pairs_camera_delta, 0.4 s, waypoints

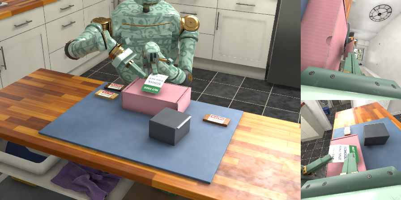R -33 -101 1493, 75 66 0, -38 42 -82, 0. L 19 -112 1563, 9 56 -83, -3 -83 -56, 0. Base. Camera 774, 1 -88 -47

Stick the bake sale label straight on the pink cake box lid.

R: position x=+39 y=+49 z=+6 rotation rx=-0.3 ry=+0.1 rz=+0.0 grip=+1 | L: position x=+2 y=+20 z=+13 rotation rx=+0.0 ry=-0.9 rz=-0.5 grip=-1 | base forward=+0 left=+0 turn_left=+0.1
